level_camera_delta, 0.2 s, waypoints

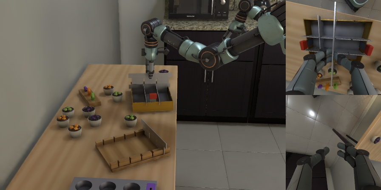R 463 597 1880, -29 96 5, -89 -25 -38, 19, tips 0 -19 146, 12 18 147, -12 17 147. L 25 625 1542, -3 100 10, 5 10 -99, 0, tips 0 6 144, 12 -7 146, -12 -7 146. Base. Camera 756, -1 43 90, 100 2 0

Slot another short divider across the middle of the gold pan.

R500500500500500500501t500500500i500499500m500500500 L503515500499500503501t500473483i500524487m500524486
